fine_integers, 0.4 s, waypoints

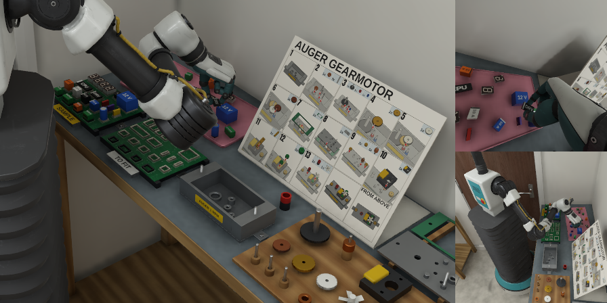R 323 -518 76, 0 -1 -100, 7 -100 1, 5, tips 14 31 125, 16 59 126, 6 44 67, -10 41 60, -22 40 54. Base. Camera -1234 -315 1039, 81 -12 -58, -11 -99 6
32310,-51754,7553,31260,1141,37,532,1431,3144,12493,1569,5943,12566,635,4409,6727,-961,4138,5972,-2169,4046,5426,0,0,0

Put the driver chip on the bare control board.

25009,-40543,7336,30520,6935,-101,0,1472,3756,12267,1659,5266,12379,630,4412,6743,-967,4137,5972,-2148,4045,5437,13,7,4
